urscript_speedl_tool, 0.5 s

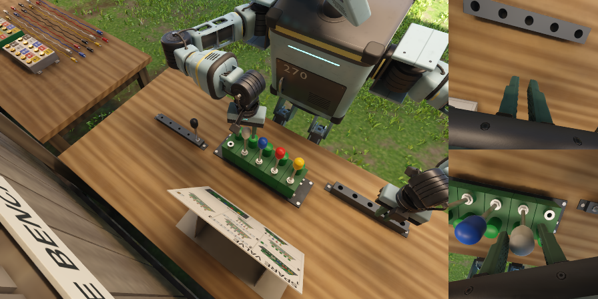R 51 670 472, 1 100 0, -98 1 22, 42. L 450 733 212, -1 100 0, 80 1 -60, 14. Base. Camera 904, -3 85 52, 100 3 0

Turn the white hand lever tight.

speedl(in_tool([0.000, -0.001, 0.000, 0.00, 0.00, 1.58]), a=5) # right
rq_move(255) # right
speedl(in_tool([0.000, 0.000, 0.000, 0.00, 0.00, 0.00]), a=5) # left
rq_move(222) # left
set_base([0.000, 0.000, 0.000])
